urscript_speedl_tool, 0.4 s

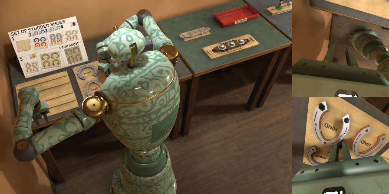R -247 1231 1215, 0 100 1, -49 1 -87, 14. L -546 1178 826, 0 100 0, 92 0 38, 35. Base. Camera 1303, -1 77 64, 100 1 0

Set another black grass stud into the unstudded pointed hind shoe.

speedl(in_tool([0.029, 0.205, 0.016, -0.01, 0.00, -1.00]), a=5) # right
rq_move(237) # right
speedl(in_tool([0.000, 0.000, 0.000, 0.00, 0.00, 0.00]), a=5) # left
rq_move(174) # left
set_base([0.000, 0.000, 0.000])
